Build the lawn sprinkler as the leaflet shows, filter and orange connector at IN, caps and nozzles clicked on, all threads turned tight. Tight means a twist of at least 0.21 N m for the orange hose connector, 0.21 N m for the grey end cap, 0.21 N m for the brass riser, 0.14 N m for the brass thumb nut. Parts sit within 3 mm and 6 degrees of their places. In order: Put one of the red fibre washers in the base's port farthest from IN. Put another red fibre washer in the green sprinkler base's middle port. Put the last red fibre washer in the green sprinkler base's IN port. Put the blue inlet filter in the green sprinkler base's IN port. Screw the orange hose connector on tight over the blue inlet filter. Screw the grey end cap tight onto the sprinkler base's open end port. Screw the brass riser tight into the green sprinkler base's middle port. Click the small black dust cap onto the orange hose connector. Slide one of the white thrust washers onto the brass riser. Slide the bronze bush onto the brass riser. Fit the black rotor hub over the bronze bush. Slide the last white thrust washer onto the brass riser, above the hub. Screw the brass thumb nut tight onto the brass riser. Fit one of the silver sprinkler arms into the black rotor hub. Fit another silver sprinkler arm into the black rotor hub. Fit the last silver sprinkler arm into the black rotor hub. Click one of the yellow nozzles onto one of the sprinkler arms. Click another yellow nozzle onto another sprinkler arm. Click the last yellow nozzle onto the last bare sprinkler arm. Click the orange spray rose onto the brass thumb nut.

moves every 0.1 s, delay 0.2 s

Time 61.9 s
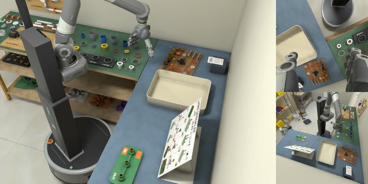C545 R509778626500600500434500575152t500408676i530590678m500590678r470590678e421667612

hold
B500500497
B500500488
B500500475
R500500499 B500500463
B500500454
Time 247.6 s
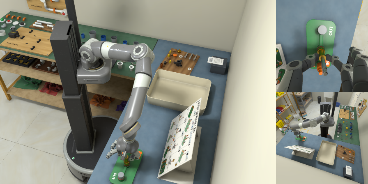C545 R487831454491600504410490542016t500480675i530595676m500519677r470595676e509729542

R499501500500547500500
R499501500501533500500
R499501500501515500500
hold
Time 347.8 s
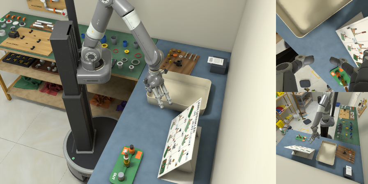C545 R527804548502600496556495418044t500465658i530625656m500533660r470625657e467667591

R524505558
R524506558501498500500
R525507558501497500500e512508524
R525508558501497499500
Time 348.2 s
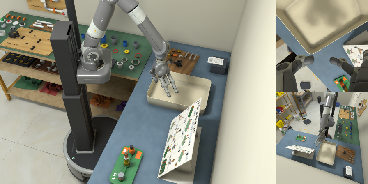C545 R538806573502600496559496419044t500465658i530625657m500533660r470625657e470668599

R524508558500498499500
R524508558500498499500
R524509558501497500500
R524511558
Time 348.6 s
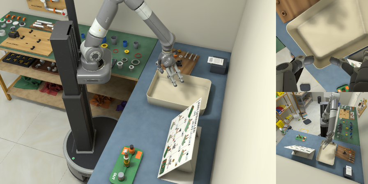C545 R550809599502600496562495421044t500465658i530625657m500533660r470625657e476672610

R524511557501498499500
R524512557501497499500
R524513557501497499500
R524514556
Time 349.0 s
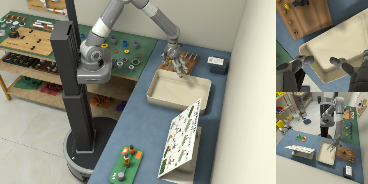C545 R561814625502600496564496424044t500465658i530625657m500533660r470625657e483680622

R524515556501498499500
R524518555501497499500
R524521554500497500500
R523525552500498500500
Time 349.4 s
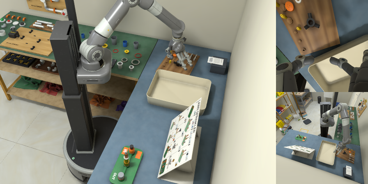C545 R571821650502600497567496426044t500465658i530625657m500533660r470625657e491691634

R521529549501498499500
R515529537
R509523519501499499500
R504514506501499499500
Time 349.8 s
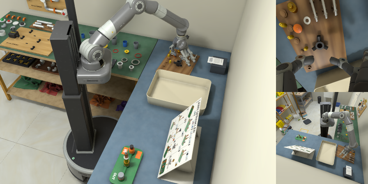C545 R581833672501600496570497428044t500465658i530625657m500533660r470625657e500710646

R502505500
hold
R500500499
hold
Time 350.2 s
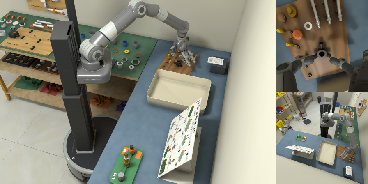C545 R583838676502600497570497429044t500465658i530625657m500533660r470625657e502717648

R500504499
R501512499
R501518499
R501518499
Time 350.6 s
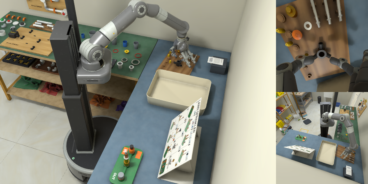C545 R583839676502600497570496429044t500465658i530625657m500533660r470625657e503717648

R500512500
hold
hold
hold
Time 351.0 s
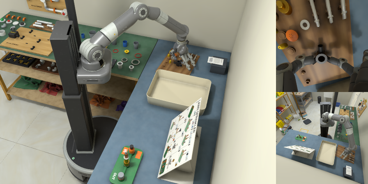C545 R583846675502600497570497429044t500465658i530625657m500533660r470625657e504722649

Rt500507500m500495500
hold
Rm500495500
Rt500504500m500495500
Rm500495500
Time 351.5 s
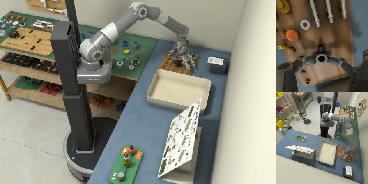C545 R583846675502600497570496429037t500469658i530625657m500530660r470625657e504722649

Rt500502500m500495500
Rt500499499i500499501m500498499
Rt500501498i500496504m500496497r500496504
R500499500t500503498i500493506m500494497r500494505
R500495500i500494505r500494505
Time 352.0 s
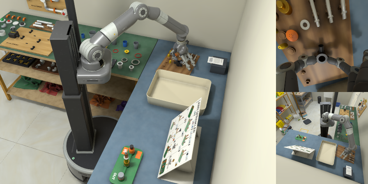C545 R583846675502600497570496429030t500472658i530625657m500525661r470625657e504722649

R500488499i500497502m500496500
R500482499i500496503m500496499r500495504
R500483500t500504499i500495504m500495499r500494504
R500491500t500505498i500493505m500493497r500494505
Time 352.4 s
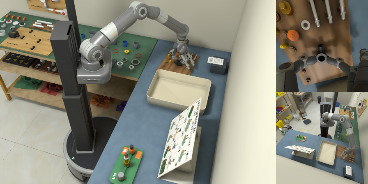C545 R583843675502600497570496429028t500472657i530618662m500524659r470619662e504720648

Ri500494504m500492497r500495504
Rt500506498i500495503m500491497r500495504
Ri500495503m500490496r500499501
R499496498t500507497i500494503
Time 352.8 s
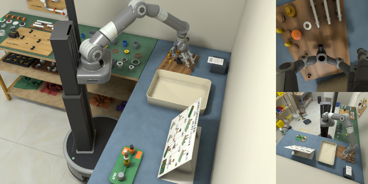C545 R583839675502600497570496429028t500473658i530612667m500524660r470613666e503717648

R498489496500499500500t500508497i500494504m500488495r500501499
R494479486500497500500t500509496i500494503m500487494
R488470470500495500500i500495503r500499500
R482467457501495500500t500509496i500495503m500486493r500496502
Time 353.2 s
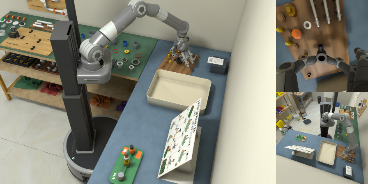C545 R583837674502600497571496429027t500473658i530606670m500523660r470612668e502716647

R479470450500495500500t500510496i500496502m500485493r500493504
R478476448500494501500t500510495i500495502r500492505
R477479447500494501500i500496502r500492505
R477481445499494501500i500497501r500493504
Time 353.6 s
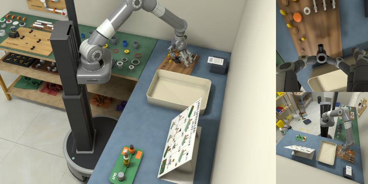C545 R575824658503600498576496435027t500473658i530600674m500524660r470608669e495698638

R477482444499494501500
R477484444499494501500
R477485443499494501500
R476486443500494501500i500499501r500498501
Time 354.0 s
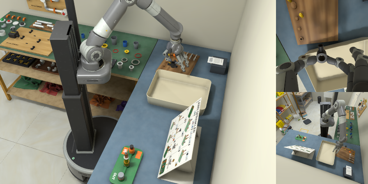C545 R565815634503600499582497442027t500473658i530595676m500524660r470600675e487683624

R476487444500494501500
R477487444499494501500
R477488444499495501500
R476489444500495501500
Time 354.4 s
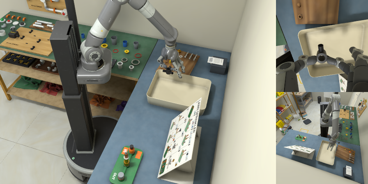C545 R554809609503600499587497451027t500473658i530595676m500524660r470598675e478674610

R476489443500494500500
R477490443499494500500
R477490444499494501500
R477491444499495501500
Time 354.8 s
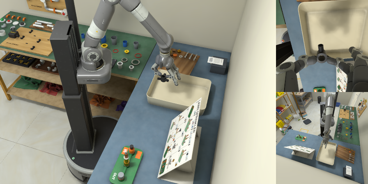C545 R543804584504600500591497459027t500473658i530594677m500524660r470597676e469668599

R476492443500495501500
R476493443500494501500
R476493443499494500500
R477493443499494500500
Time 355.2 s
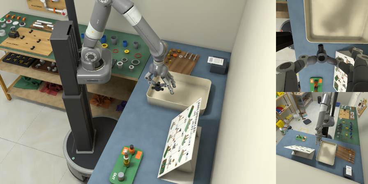C545 R532800559503600500594497467027t500473658i530594677m500524660r470597676e463666591

R476493443499494500500
R476495443500494501500
R477496443500494501500e509504484
R476497443499495500500e510506483
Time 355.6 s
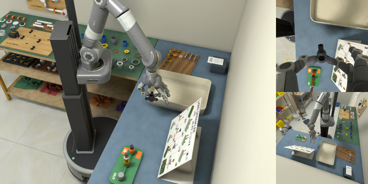C545 R521797534504600500597497476027t500473658i530594677m500524660r470597676e461665584

R476497443499494500500
R476497443499494500500
R476499443499494500500
R476501443500494500500
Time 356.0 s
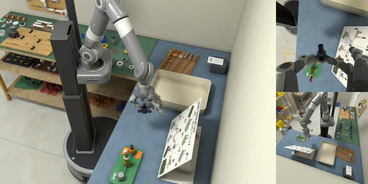C545 R511795509503600500599497485027t500473658i530594677m500524660r470597676e465668575

R476502443500494500500
R476504443499495500500
R476506444499495500500
R477511446499494500500
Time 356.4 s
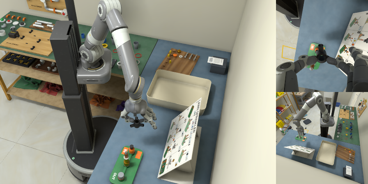C545 R500795483503600501600497494027t500473658i530594677m500524660r470597676e469674561

R478518448499494500500
R484521460499495500500
R491519479
R497513493499499499500
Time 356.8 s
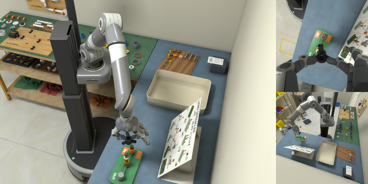C545 R489800459503600501600497503027t500473658i530594677m500524660r470597676e470684543

hold
hold
hold
hold
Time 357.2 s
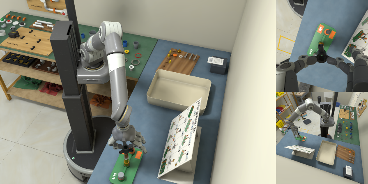C545 R486806453504600501600496506027t500473658i530594677m500524660r470597676e470689537

hold
R500504501499500500500
R500507502
R501510502499500500500
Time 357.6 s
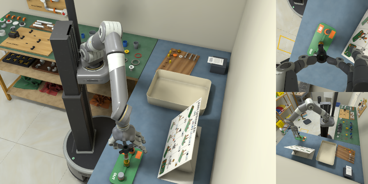C545 R486806453504600501600496506027t500473658i530594677m500524660r470597676e470688538

R500512500
R500513500
R500513500
R500508500
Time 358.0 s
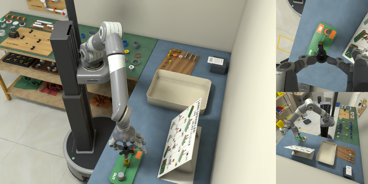C545 R487811454504600500600496506027t500473658i530594677m500524660r470597676e471689537

R500503500
hold
hold
R500509500
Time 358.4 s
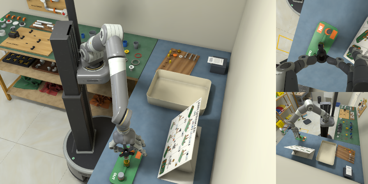C545 R486814454504600499600497506027t500473658i530594677m500524660r470597676e471691536

R500517500
R500519500
R500516501
R500509501
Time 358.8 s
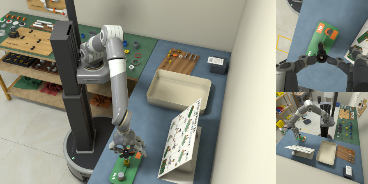C545 R486818454504600499600496506027t500473658i530594677m500524660r470597676e472692534

hold
hold
hold
hold
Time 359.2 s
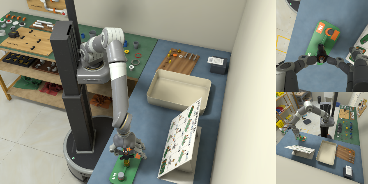C545 R487822454504600499600496506027t500473658i530594677m500524660r470597676e472694533

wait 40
Rt500506498m500490496
Rt500501500m500498500
Rt500499500m500501500
Rt500497500m500503500
Rt500496500m500504500
R500500500t500493500i500506497m500508500r500505497
Rt500494500i500517491m500507500r500515491
Ri500517491r500516490
Ri500516490r500516489
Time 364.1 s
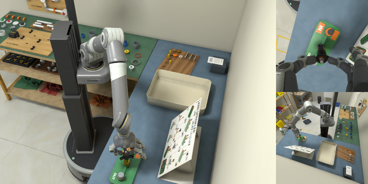C545 R487822454504600499600496506035t500470658i530595676m500528661r470598675e472694533

Rt500499500i500515489r500514489
Ri500513490r500511491
hold
R500497501i500504496r500504497
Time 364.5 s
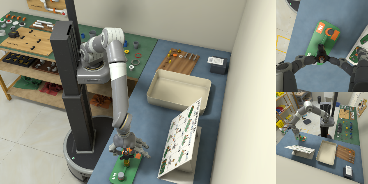C545 R487822454504600499600496506044t500465658i530615665m500533661r470617663e472694533

R502490504500499500500
R505483513500498500500i500501499
R512477529500496500500i500505496e502478527
R518476544500495501500t500507500i500505496m500494499
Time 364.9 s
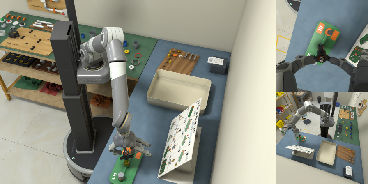C545 R487820454504600499600496506044t500465658i530621660m500533661r470624657e472693534

R522480553500494501500
R522486556501494501500
R523490557501494500500t500504500m500495500
R524493558501494500500t500500499i500500499m500497499r500499501
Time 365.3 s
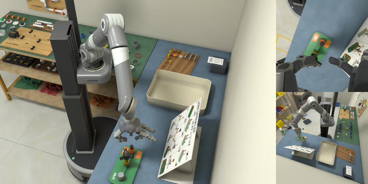C545 R494811472503600499599497514037t500469658i530625657m500529660r470624657e472682548

R523495558501494501500t500499500i500501499m500499500r500501500
R523496557501494501500t500501499i500501499m500496499r500499501
R524497557501494500500t500506498i500499500m500490496r500495505
R524499558501494500500t500501500i500503497m500499500r500499500
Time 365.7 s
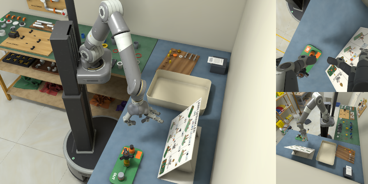C545 R504807497503600500597497523030t500472658i530621660m500525659r470624657e470673564

R523500558500494500500t500501500i500505496m500503501r500503497
R523500558500494500500t500499501i500506494r500504496
R523500558501494500500i500505496
R523501557501494500500m500501501
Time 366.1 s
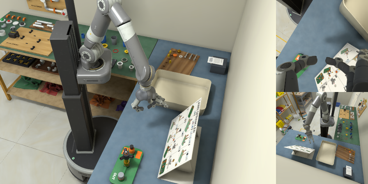C545 R515807522503600500595497532024t500474657i530620661m500522659r470622659e467669576

R524502557501494500500
R523503558501494500500
R523504557501494500500
R523504557501494500500
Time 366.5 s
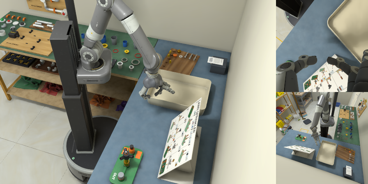C545 R526807548503600500592497540028t500474658i530625657m500525660r470624657e466667584

R524504557501494500500
R524505557500494499500e512505520
R523506557500494499500e514506521
R523506558501494500500e515508520
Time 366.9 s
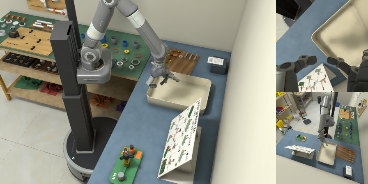C545 R537809573502600501588498548028t500474658i530625657m500525660r470624657e470668592

R523506557501494500500
R523507556501494500500
R522507557501494499500
R523508557501494499500
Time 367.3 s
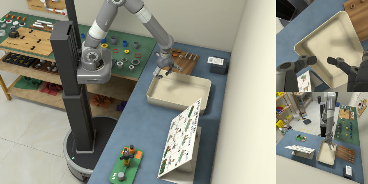C545 R547812599502600501583498556028t500474658i530625657m500525660r470625657e477672601

R523509557501494499500
R523509556500494499500
R523510557500494500500
R523511557501494500500
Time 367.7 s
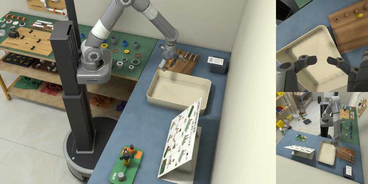C545 R558815624502600501577498563028t500473658i530625657m500525660r470625657e486678611

R523512556501494499500
R522512555501494499500
R522513556501494499500
R523515555501494499500
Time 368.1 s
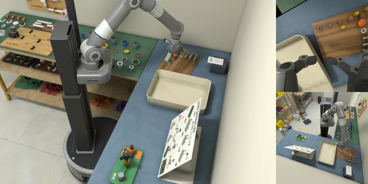C545 R568820649501600501571498570028t500473658i530625657m500525660r470625657e495689623

R523516555501494499500
R523518554501494499500
R522520552501494499500
R520523548501495499500
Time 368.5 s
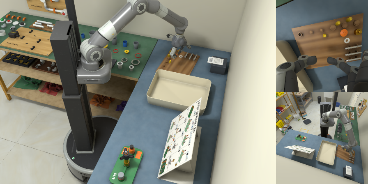C545 R578827674501600502565498576028t500473658i530625657m500525660r470625657e503705634

R517525541501495499500
R515526536501495499500
R512524525501497499500
R507521513501498498500
